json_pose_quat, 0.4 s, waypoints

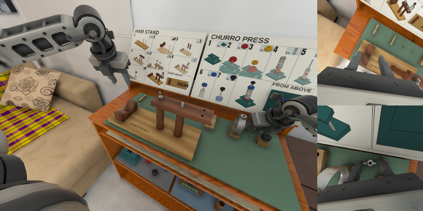R 599 -174 31, 41 15 -90, 35 -94 0, 50. L 432 356 210, 39 11 -91, 24 -97 -1, 50. Base. Camera 117 38 424, 70 34 -62, 44 -90 0
{"right": {"position": [0.599, -0.174, 0.031], "rotation": [0.040, -0.959, -0.171, -0.223], "gripper": 0.050}, "left": {"position": [0.432, 0.356, 0.210], "rotation": [0.030, -0.971, -0.117, -0.206], "gripper": 0.050}, "base": [0.000, 0.000, 0.000]}

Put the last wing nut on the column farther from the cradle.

{"right": {"position": [0.598, -0.174, 0.031], "gripper": 0.035}}
